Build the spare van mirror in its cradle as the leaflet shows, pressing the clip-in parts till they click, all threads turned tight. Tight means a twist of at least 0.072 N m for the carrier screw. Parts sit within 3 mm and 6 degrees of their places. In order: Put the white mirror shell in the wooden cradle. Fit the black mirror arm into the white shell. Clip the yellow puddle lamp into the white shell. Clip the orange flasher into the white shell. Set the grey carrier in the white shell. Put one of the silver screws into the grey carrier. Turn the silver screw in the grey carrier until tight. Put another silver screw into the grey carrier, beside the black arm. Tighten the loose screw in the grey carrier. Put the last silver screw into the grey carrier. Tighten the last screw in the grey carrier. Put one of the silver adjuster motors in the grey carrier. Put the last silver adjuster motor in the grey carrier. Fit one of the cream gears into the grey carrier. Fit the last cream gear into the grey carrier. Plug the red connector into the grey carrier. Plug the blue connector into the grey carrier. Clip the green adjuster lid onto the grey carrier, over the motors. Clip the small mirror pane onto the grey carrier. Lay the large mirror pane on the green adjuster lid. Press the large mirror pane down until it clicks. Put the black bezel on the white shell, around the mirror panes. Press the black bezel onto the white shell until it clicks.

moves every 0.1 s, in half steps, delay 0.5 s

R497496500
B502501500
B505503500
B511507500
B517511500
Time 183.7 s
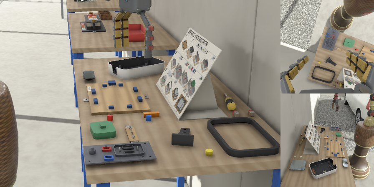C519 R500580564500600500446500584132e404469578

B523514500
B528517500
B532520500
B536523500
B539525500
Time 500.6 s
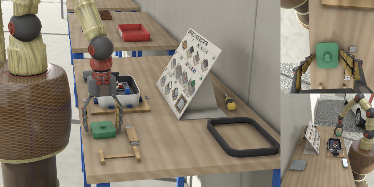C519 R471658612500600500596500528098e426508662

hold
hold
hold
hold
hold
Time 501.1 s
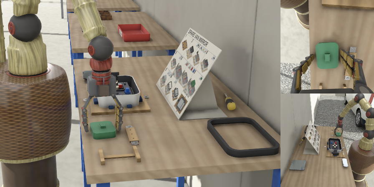C519 R471658612500600500596500528091e426508662

hold
hold
hold
R497482500
R496464502
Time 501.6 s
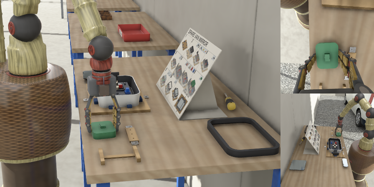C519 R471658613500600500596500528079e426508662

R498432506
R499414520
R502412549500502500500
R502434584
R504464606500504500500
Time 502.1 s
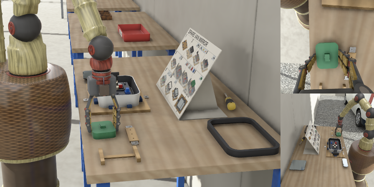C519 R471655612500600500596500528078e425506663

R506488616503504500500
R506500619503504500500
R506500619503504500500
R503498619503504500500
R502496620503504500500
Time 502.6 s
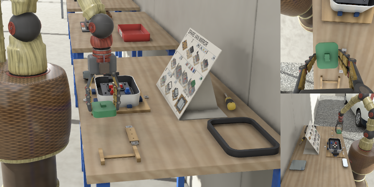C519 R471638625500600499596500527078e416495679

R505494620503504500500
R506492621503504500500
R505492620503504500500
R505492620503504500500
R506492619503504500500
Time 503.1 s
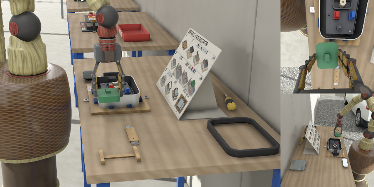C519 R473638655499600499597501523078e412492692

R506492616504504498500
R503496598504504498500
R501502575
R501510545
R502516523
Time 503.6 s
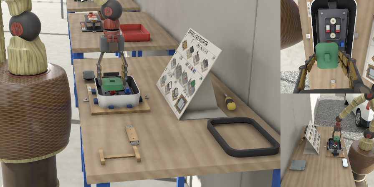C519 R475637685499600499598501519078e408489703

R502516507
R500512503
hold
hold
hold
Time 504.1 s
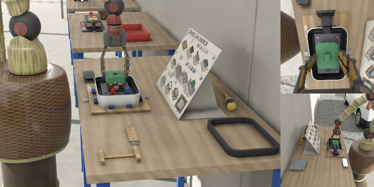C519 R476638705499600500598501517078e409490707

hold
hold
R498498499
hold
hold
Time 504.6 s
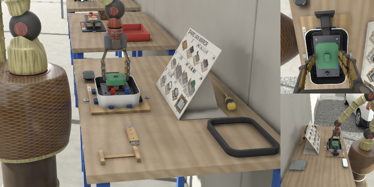C519 R476640705500600501599500517078e410490707

R494502500498500496500
R493506502495502493500
R492512503495502490500
R493512502497500492500
R494514500497500495500
R498510499
R504506495
R507500492502500501500
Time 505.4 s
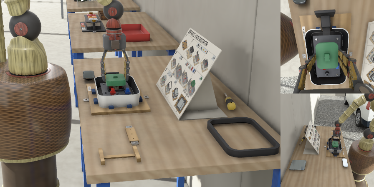C519 R476642705503600498599498517078e409491708

R505500494502500504500
R503500497503500505500
R501502498505500507500
R501504498505500507500
R498504499
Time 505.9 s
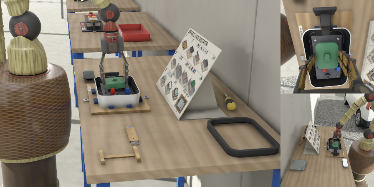C519 R476645705506600497598495517078e411492708

R497506500
R497504500
R497502500
R497500500
hold
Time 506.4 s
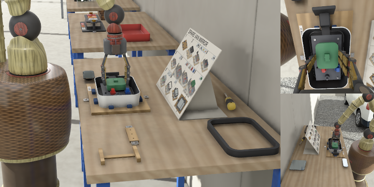C519 R477646705499600500599501517078e416493707

hold
R497508500
R497514500
R496522499
R496528499
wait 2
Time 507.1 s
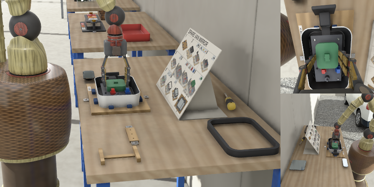C519 R477647705500600500599500517078e416493707

R497520500
R497514500
R497506500
R497502500
R496500499
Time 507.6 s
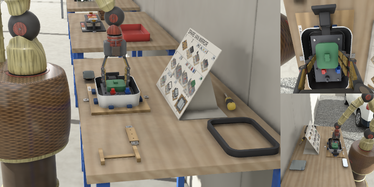C519 R477648705500600500599500516078e417493707

hold
hold
R497500500502500501510
R497500500502500501508
hold
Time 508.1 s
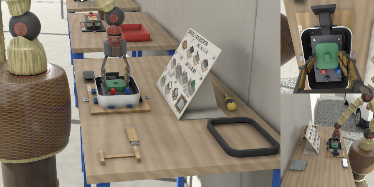C519 R477648705500600500599500516078e416493707

hold
hold
hold
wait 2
R498484499
R497468500
